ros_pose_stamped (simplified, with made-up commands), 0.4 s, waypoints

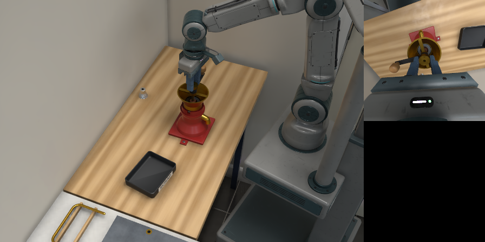R 395 187 209, 0 0 -100, -5 100 0, 29. Camera -198 1104 1194, 39 -56 -73, -82 -57 0
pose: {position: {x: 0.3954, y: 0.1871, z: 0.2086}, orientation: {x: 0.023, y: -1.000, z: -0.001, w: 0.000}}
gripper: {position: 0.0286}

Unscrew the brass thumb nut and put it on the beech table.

pose: {position: {x: 0.3960, y: 0.1865, z: 0.2082}, orientation: {x: 0.023, y: -1.000, z: -0.001, w: 0.000}}
gripper: {position: 0.0436}
